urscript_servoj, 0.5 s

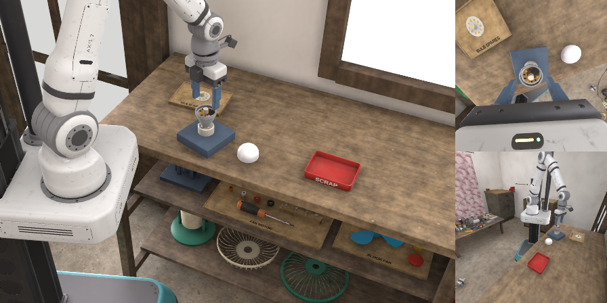R joints -48 17 125 0 38 -3, 337 302 144, 0 -1 -100, 78 -63 0, 66. Torso joints 474. Base. Camera 485 -970 1051, -5 76 -65, 100 8 2
servoj([-0.8303, 0.2962, 2.1816, -0.0039, 0.6694, -0.0579])
rq_move(103)
set_torso([0.474])
set_base([0.000, 0.000, 0.0000])

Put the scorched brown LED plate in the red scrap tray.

servoj([-0.8304, 0.3142, 2.1876, -0.0036, 0.6451, -0.0580])
rq_move(196)
set_base([0.000, 0.000, 0.0005])
